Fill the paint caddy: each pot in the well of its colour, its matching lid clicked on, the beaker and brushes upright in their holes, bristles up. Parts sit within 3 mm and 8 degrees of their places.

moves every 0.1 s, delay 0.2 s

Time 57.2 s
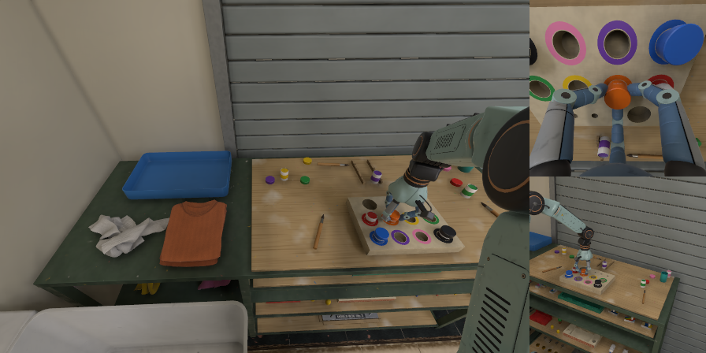C543 R598640351501600501412501548030t500476645i521512645m482510644e566532283

R499493500t500530483i464479474m534481475
R500491500501500500500t500526486i469480478m530484479
R500493500t500520491i475483485m525487486
Rt500515494i481487490m519491491
Rt500514495i482488491m518491492
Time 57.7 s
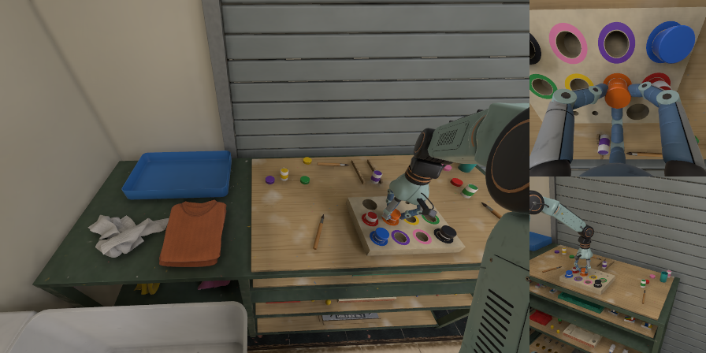C543 R597637350501600500412501548030t500476645i520513645m481510644e565531281

Rt500513495i483489492m517492492
Rt500510496i488492494m512494494
R501504500t500504498i495497498m504498498
R500508500t500499500i500501500m499500500
Rt500497500i502502500m497501500
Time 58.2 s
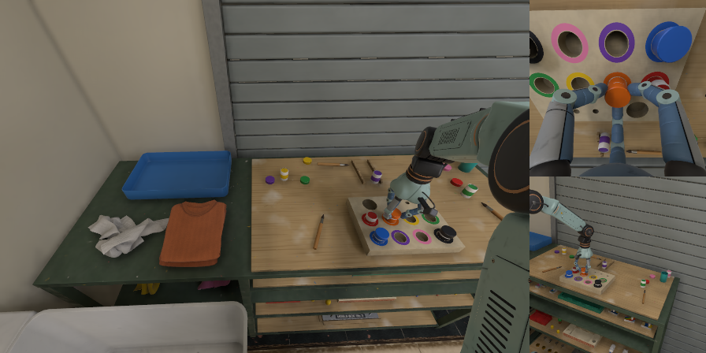C543 R597636350501600501412501548031t500475646i521512646m481510645e565531281

R500501500t500496500i504502500m496502500
R500498500
R500498500i502501500
R500495500t500499500i502501500m497502500
R500490500t500498500m497503500
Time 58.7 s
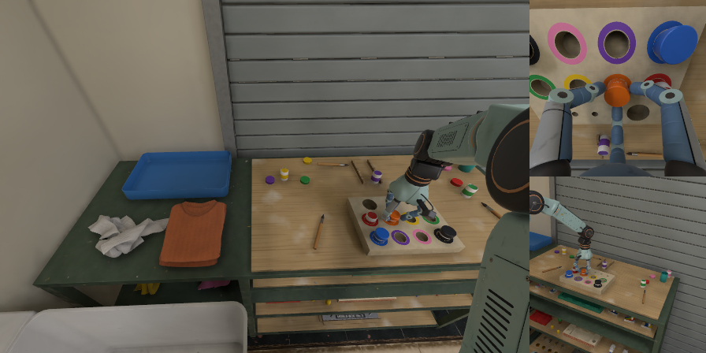C543 R597638350501600501412500548040t500471646i525515646m477512645e565532282

R500483500m497503501
R500479500i501500501
R500482500t500499501
R500488500
R500494500
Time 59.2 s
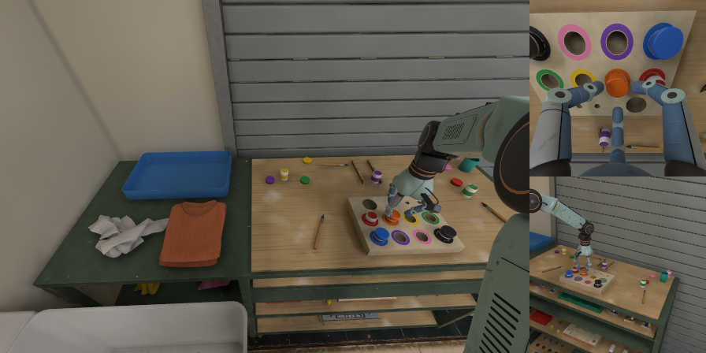C543 R597631350501600501412501548046t500469646i527516646m473516646e564529279

hold
hold
hold
B501500500
B503501500
B505501500
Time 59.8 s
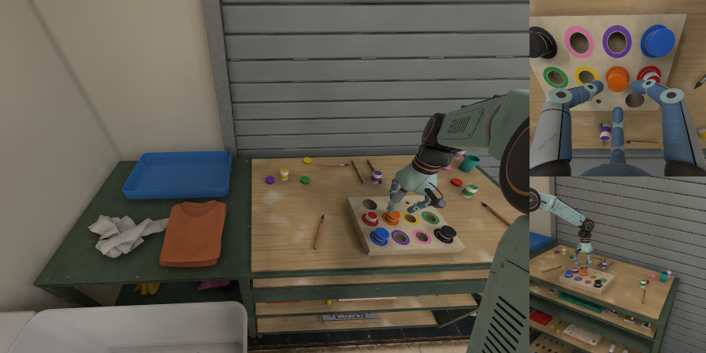C543 R597628350501600501412501548047t500468647i527516647m473516646e564529278

B506501500
hold
B497499500
B496499500
hold
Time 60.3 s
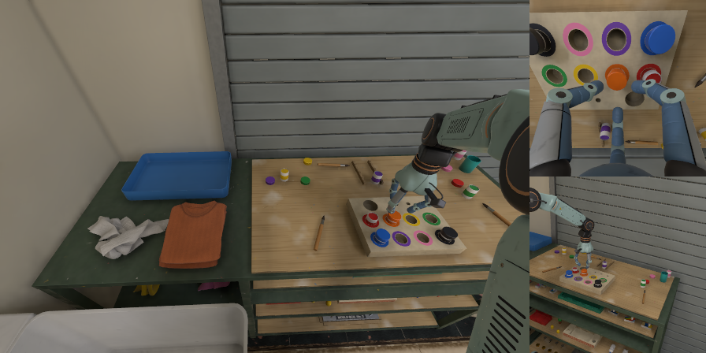C543 R597628350501600501412501548047t500468647i527516647m473516646e564529278

hold
hold
hold
hold
hold
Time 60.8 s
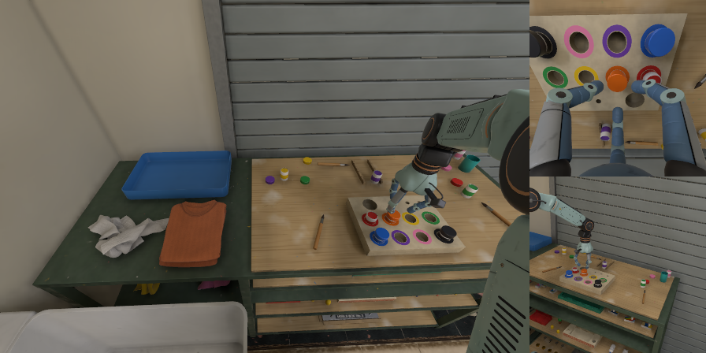C543 R597628350501600501412501548047t500468647i527516647m473516646e564529278

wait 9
B502500500
B504501500
B505501500
B505501500
hold
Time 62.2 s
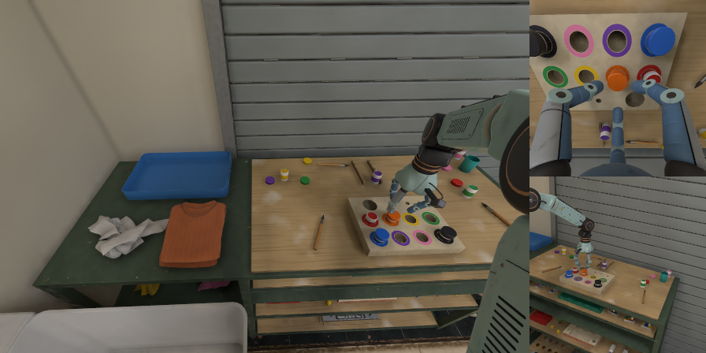C543 R597628350501600501412500548047t500468647i527516647m473516646e564529278

hold
hold
B497499500
B493499500
B493499500
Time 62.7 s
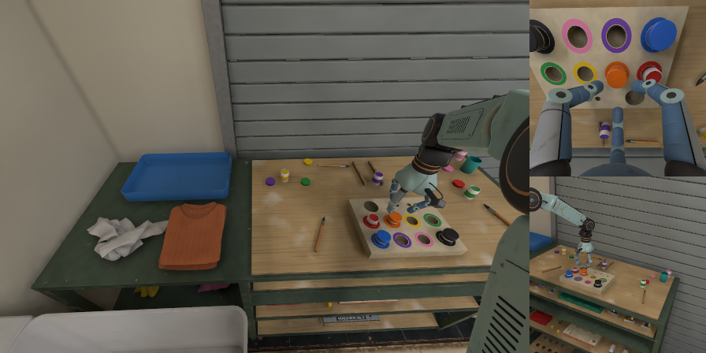C543 R597628350501600501412501548047t500468647i527516647m473516646e564529278

hold
hold
hold
hold
hold
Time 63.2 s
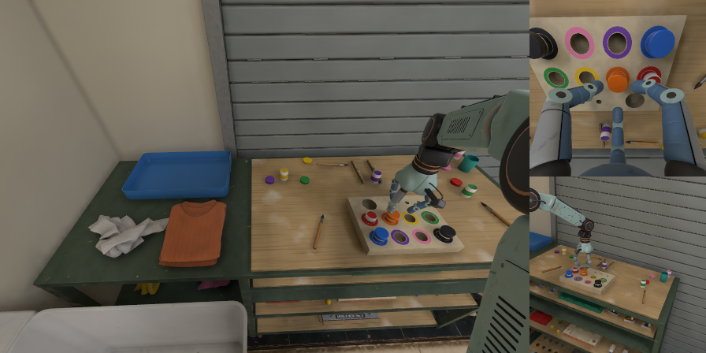C543 R597628350501600501412500548047t500468647i527516647m473516646e564529278

hold
hold
hold
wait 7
B503500500
B505501500
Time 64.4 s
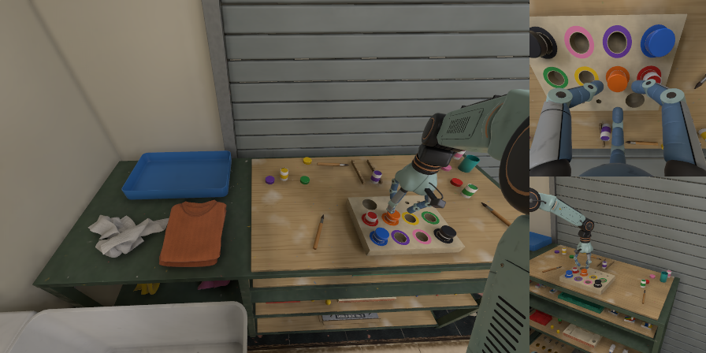C543 R597628350501600501412501548047t500468647i527516647m473516646e564529278

B506501500
hold
hold
hold
B498500500
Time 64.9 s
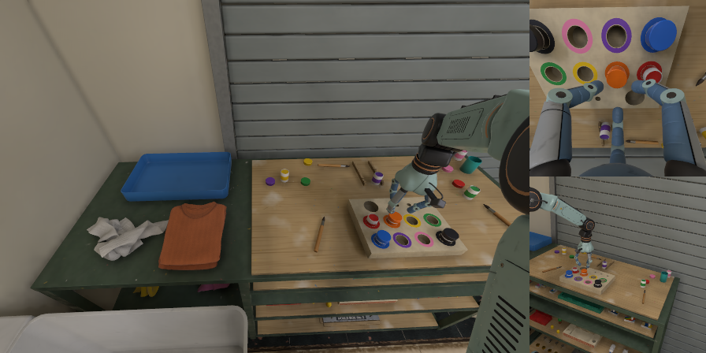C543 R597628350501600500412501548047t500468647i527516647m473516646e564529278

B494499500
B493499500
hold
hold
hold
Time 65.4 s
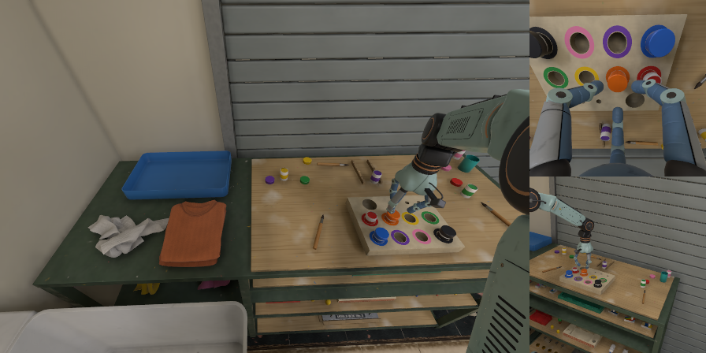C543 R597628350501600501412501548047t500468647i527516647m473516646e564529278

hold
hold
hold
hold
hold
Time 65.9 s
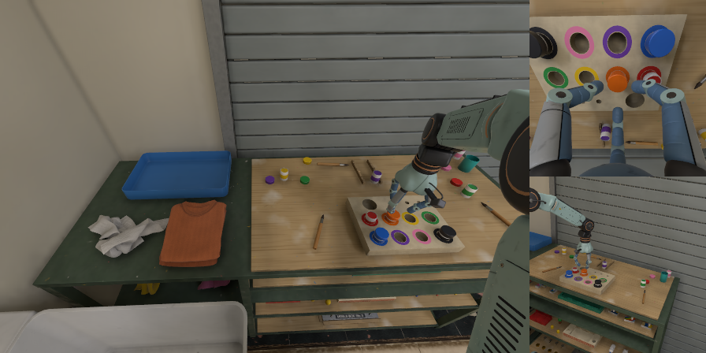C543 R597628350501600501412501548047t500468647i527516647m473516646e564529278

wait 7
B502500500
B505501500
B506501500
B505501500
hold
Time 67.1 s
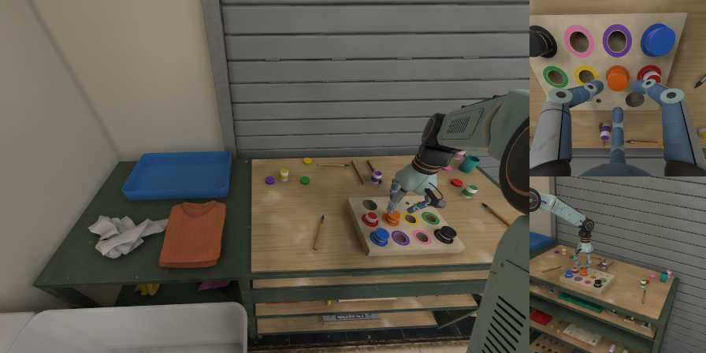C543 R597628350501600501412500548047t500468647i527516647m473516646e564529278

hold
hold
B496499500
B492499500
B493499500
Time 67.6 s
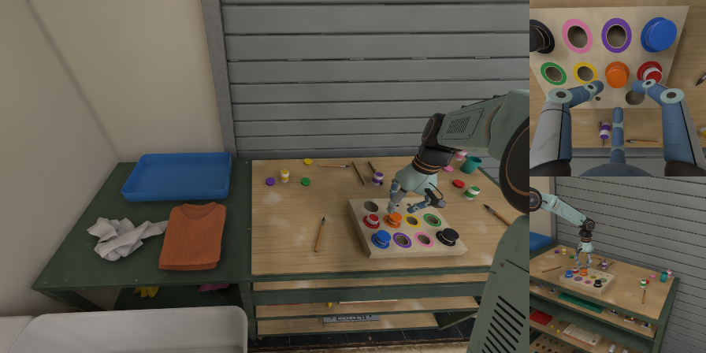C543 R597628350501600501412501548047t500468647i527516647m473516646e564529278

hold
hold
hold
hold
hold
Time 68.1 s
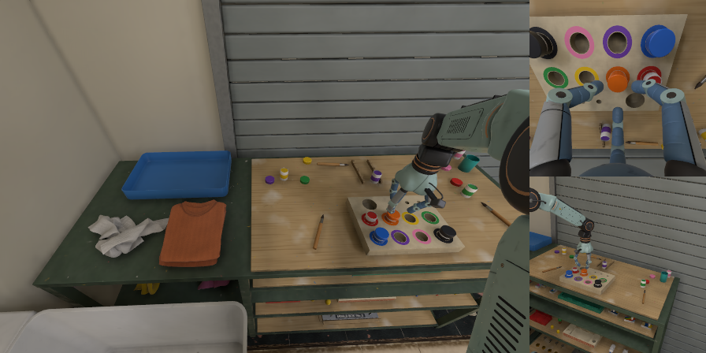C543 R597628350501600501412501548047t500468647i527516647m473516646e564528278

hold
hold
hold
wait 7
B503501500
B506501500
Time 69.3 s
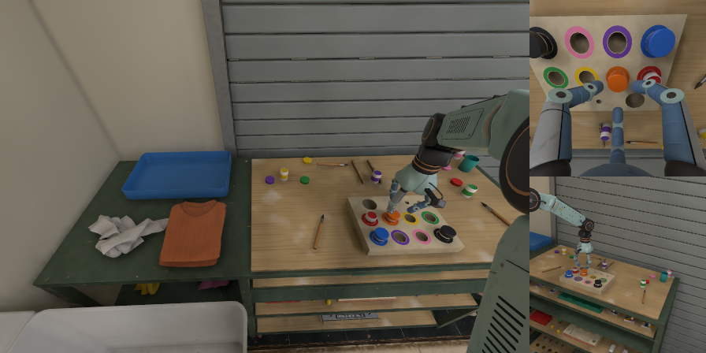C543 R597628350501600501412501548047t500468647i527516647m473516646e564529278

B506501500
hold
hold
hold
hold
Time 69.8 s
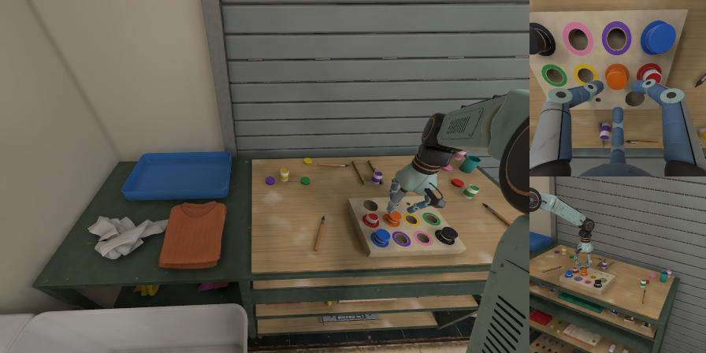C543 R597628350501600501412501548047t500468647i527516647m473516646e564529278

hold
hold
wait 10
B501500500
B503500500
B506501499
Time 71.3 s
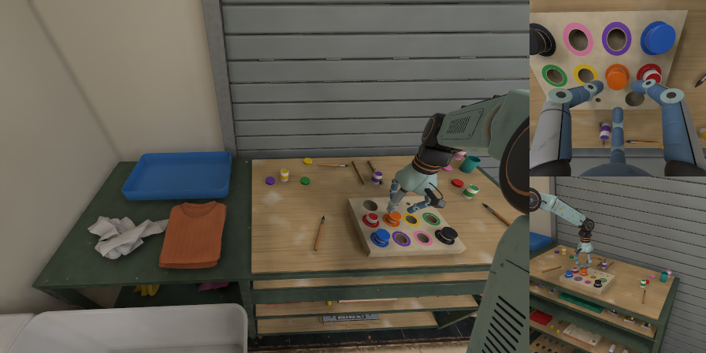C543 R597628350501600501412501548047t500468647i527516647m473516646e564529278

B508501499
B508501499
hold
hold
hold
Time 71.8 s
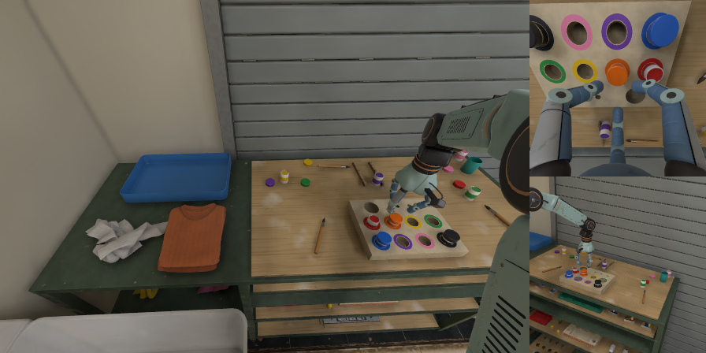C543 R597628350501600500412501548047t500468647i527516647m473516646e564529278

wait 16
B498500500
B496500500
B501500500
B503500500
B500500500
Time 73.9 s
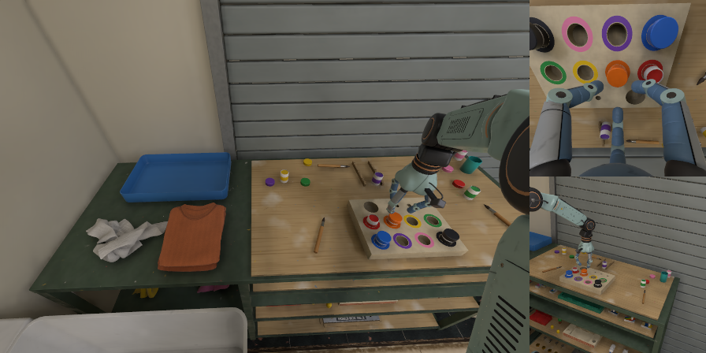C543 R597628350501600500412501548047t500468647i527516647m473516646e564529277

hold
hold
hold
B505500500
B515501500
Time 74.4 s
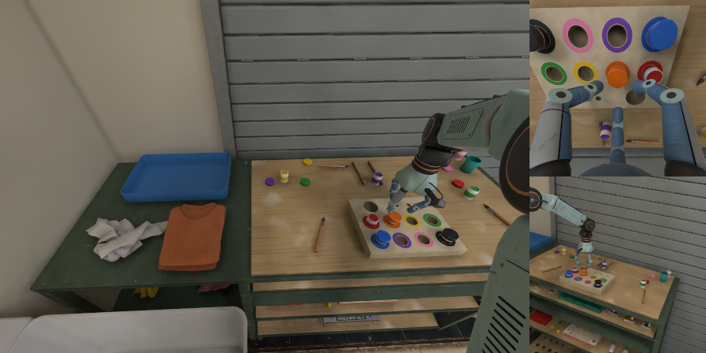C543 R597628350501600501412500548047t500468647i527516647m473516646e564529278

B522501500
hold
hold
hold
hold
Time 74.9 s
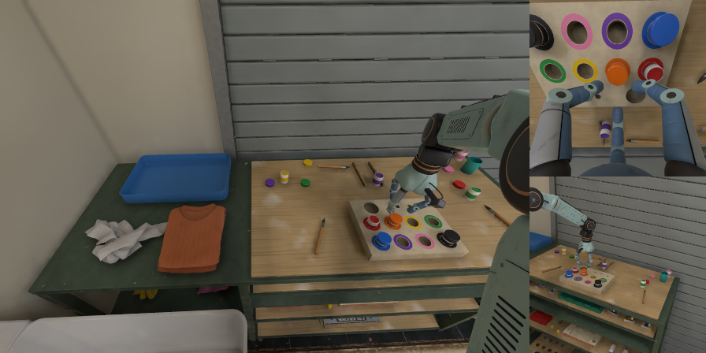C543 R597628350501600500412500548047t500468647i527516647m473516646e564529278

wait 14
B498500500
B496500500
B501500500
hold
B499500500
hold
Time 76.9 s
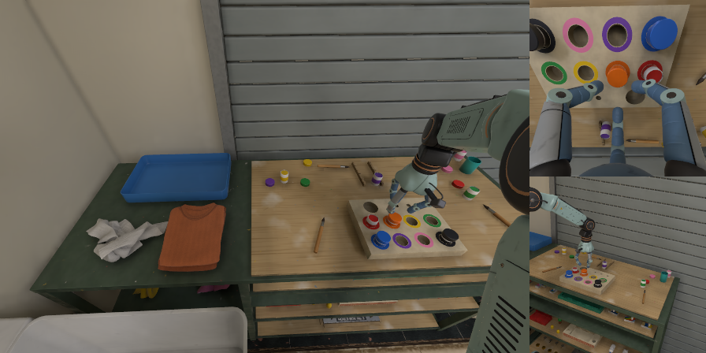C543 R597628351501600501412500548047t500468647i527516647m473516646e564529279

hold
hold
B507500499
B517501498
B523501498
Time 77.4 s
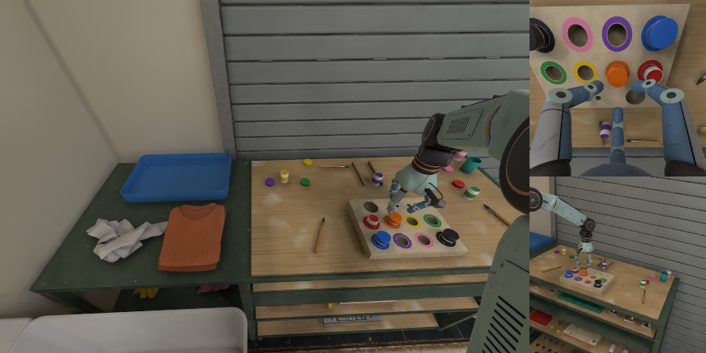C543 R597628350501600501412500548047t500468647i527516647m473516646e563529278

hold
hold
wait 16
B497500500
B495500500
B502500500
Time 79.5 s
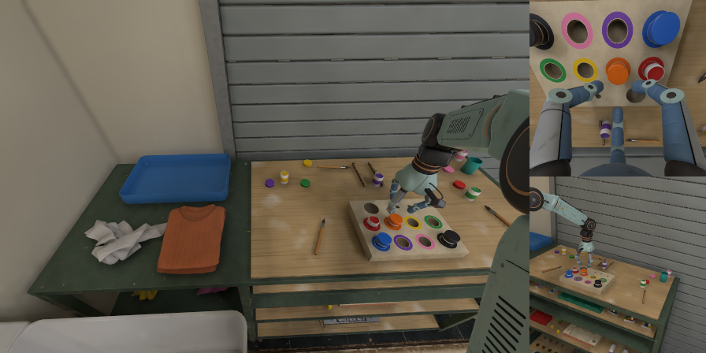C543 R597628350501600500412500548047t500468647i527516647m473516646e563529278

B504500500
B500500500
hold
B498500500
B500500500
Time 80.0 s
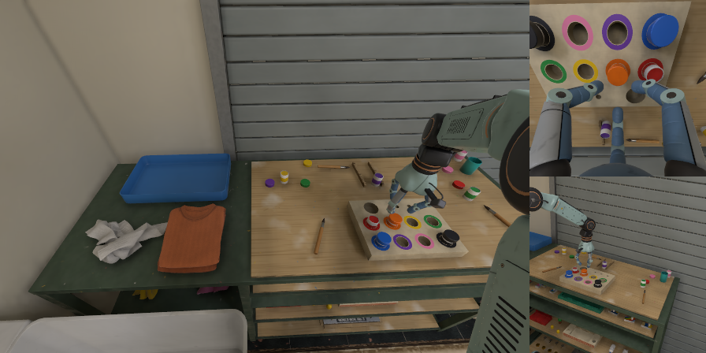C543 R597628350501600501412500548047t500468647i527516647m473516646e563529278

hold
hold
hold
B502496500
B507488500
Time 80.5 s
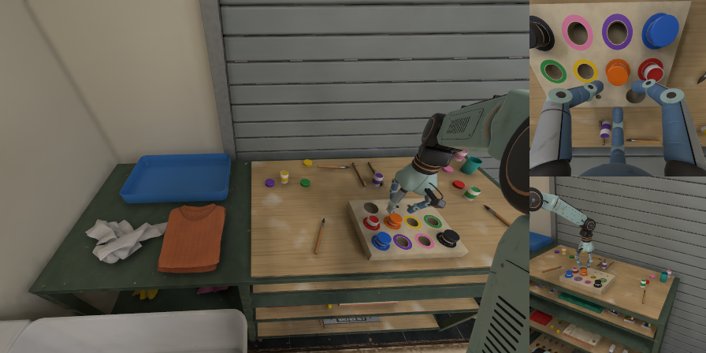C543 R597628350501600501412500548047t500468647i527516647m473516646e563529278

B512480501
B514476501
B513478501
B510484501
B504493501
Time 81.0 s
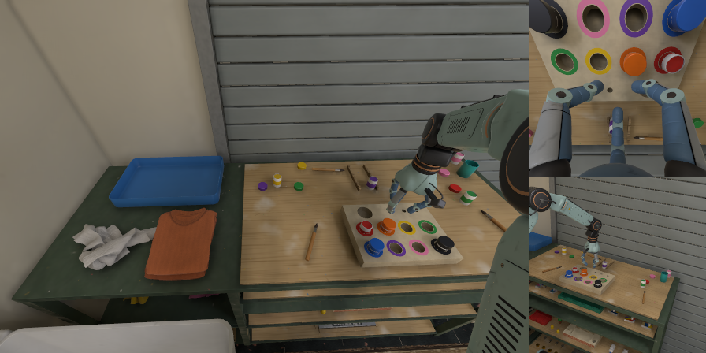C543 R597628350501600500412501548047t500468647i527516647m473516646e562529277

hold
hold
hold
hold
hold
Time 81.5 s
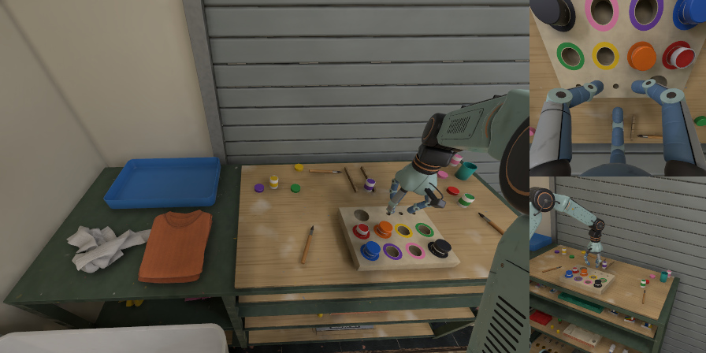C543 R597628350501600501412501548047t500468647i527516647m473516646e564529278

hold
R500493501
R500487505t500502499i498499499m501499500
R500487515500501500500t500501500i499500500
R500491527t500501500
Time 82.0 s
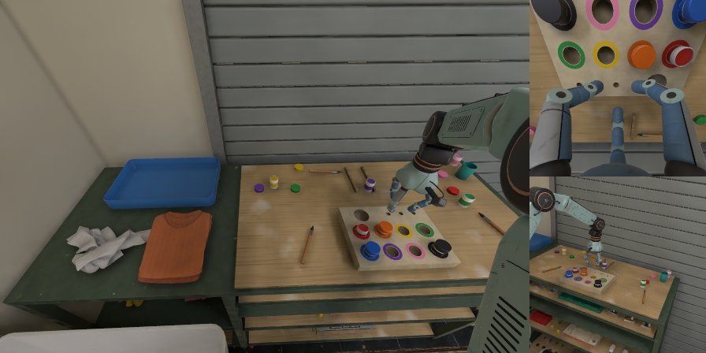C543 R597626351501600501412501548047t500468647i527516647m473516646e564528278

R500501539500501500500
R499510547500502500500
R499513550500502500500
R500513549500502500500
R500514547500502500500
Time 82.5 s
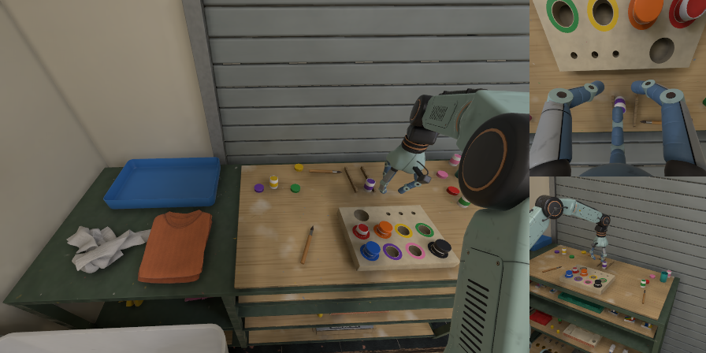C543 R597625370501600500413501550045t500469647i526516647m474515646e567538289

R500515541501502500500
R500515527
R499513512
R500508504
hold
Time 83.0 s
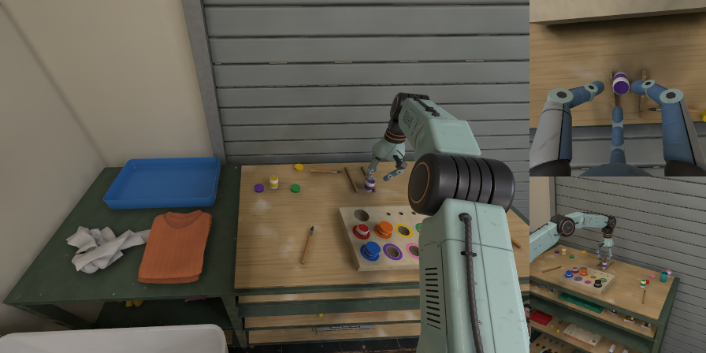C543 R597633389501600499415501552045t500469647i526516647m474515646e571564306

hold
hold
R497507500500500501500
R495515500t500505500i495497500m504498500
R496519500
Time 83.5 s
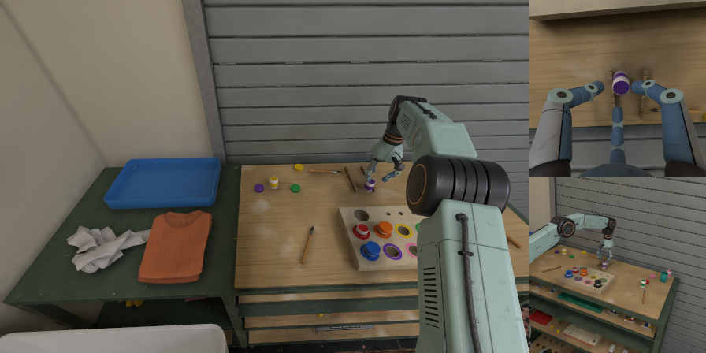C543 R597635390501600500415501552045t500469647i526516647m474515646e571565307

R499518500500499500500t500505500i495497500m504498500
R500511500t500505500i495497500m504498500
Rt500505500i495497500m504498500
Rt500505500i495497500m504498500
Rt500505500i497498500m504498500
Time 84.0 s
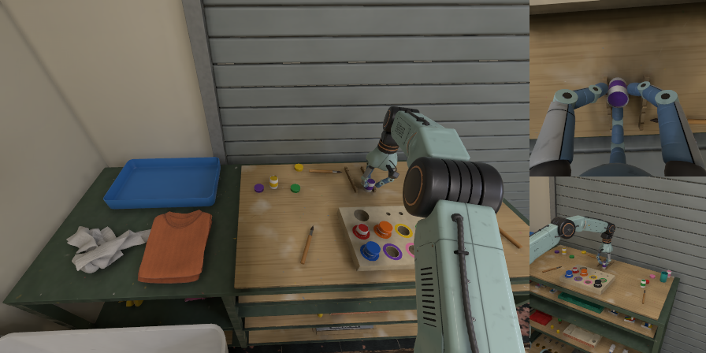C543 R595643390500600500414500552034t500475647i521512647m478513646e571567308

Rt500503498i495497497m504498498
Rt500506497i491495495m508495496
R500499500t500509495i488492493m511493494
R500493499t500509496i489493494
R499486495500499500500i489494495
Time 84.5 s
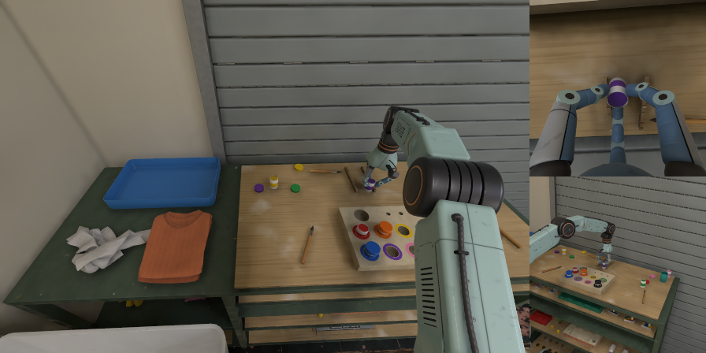C543 R595643390500600500414500552027t500478647i518511647m480511646e570567308

R498481483500496500500
R497478469500492500500
R495478459500490500500
R494479455500489501500
R494480454500488501500
